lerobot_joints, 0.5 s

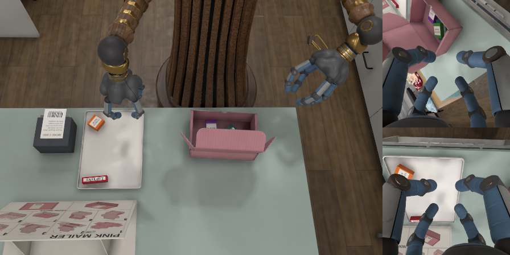R joints 4 -8 10 107 3 -93 -61, 494 -346 966, 11 0 -99, 68 73 8, 55, tips 0 -37 178, 37 0 178, 0 38 178, -37 0 178. L joints -24 -21 37 112 55 -79 -27, 480 231 1035, 37 -60 -71, -86 6 -50, 60, tips 0 40 179, 40 0 179, 0 -40 179, -40 0 179. Torso joints 692. Base. Camera 1035 -171 2040, -40 4 -92, 2 100 4
{"right_j1.pos": 4.2, "right_j2.pos": -7.7, "right_j3.pos": 10.0, "right_j4.pos": 107.0, "right_j5.pos": 3.0, "right_j6.pos": -93.5, "right_j7.pos": -60.5, "right_grip.pos": 28, "right_thumb_x.pos": 0.0, "right_thumb_y.pos": -37.5, "right_thumb_z.pos": 178.2, "right_index_x.pos": 36.6, "right_index_y.pos": 0.0, "right_index_z.pos": 178.0, "right_middle_x.pos": 0.1, "right_middle_y.pos": 37.5, "right_middle_z.pos": 177.8, "right_ring_x.pos": -36.5, "right_ring_y.pos": -0.2, "right_ring_z.pos": 177.9, "left_j1.pos": -23.6, "left_j2.pos": -21.5, "left_j3.pos": 37.0, "left_j4.pos": 112.4, "left_j5.pos": 54.9, "left_j6.pos": -78.9, "left_j7.pos": -26.5, "left_grip.pos": 30, "left_thumb_x.pos": 0.0, "left_thumb_y.pos": 39.6, "left_thumb_z.pos": 178.8, "left_index_x.pos": 39.8, "left_index_y.pos": 0.0, "left_index_z.pos": 179.0, "left_middle_x.pos": 0.3, "left_middle_y.pos": -39.6, "left_middle_z.pos": 178.6, "left_ring_x.pos": -40.1, "left_ring_y.pos": 0.2, "left_ring_z.pos": 178.7, "t1.pos": 691.9, "forward.pos": 0.0, "left.pos": 0.0, "turn_left.pos": 0.0}

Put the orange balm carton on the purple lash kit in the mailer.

{"right_j1.pos": 10.8, "right_j2.pos": 2.3, "right_j3.pos": 18.7, "right_j4.pos": 92.4, "right_j5.pos": -0.3, "right_j6.pos": -94.1, "right_j7.pos": -79.7, "right_grip.pos": 29, "right_thumb_x.pos": 0.0, "right_thumb_y.pos": -37.8, "right_thumb_z.pos": 178.4, "right_index_x.pos": 37.6, "right_index_y.pos": 0.0, "right_index_z.pos": 178.7, "right_middle_x.pos": 0.1, "right_middle_y.pos": 37.7, "right_middle_z.pos": 179.0, "right_ring_x.pos": -37.2, "right_ring_y.pos": -0.2, "right_ring_z.pos": 178.5, "left_j1.pos": -23.6, "left_j2.pos": -21.6, "left_j3.pos": 36.9, "left_j4.pos": 112.5, "left_j5.pos": 55.0, "left_j6.pos": -78.8, "left_j7.pos": -26.5, "left_grip.pos": 31, "left_thumb_x.pos": 0.0, "left_thumb_y.pos": 40.1, "left_thumb_z.pos": 179.2, "left_index_x.pos": 40.3, "left_index_y.pos": 0.1, "left_index_z.pos": 178.7, "left_middle_x.pos": -0.4, "left_middle_y.pos": -39.2, "left_middle_z.pos": 179.1, "left_ring_x.pos": -40.0, "left_ring_y.pos": 0.0, "left_ring_z.pos": 179.5, "t1.pos": 691.9, "forward.pos": -0.1, "left.pos": 0.0, "turn_left.pos": 0.0}
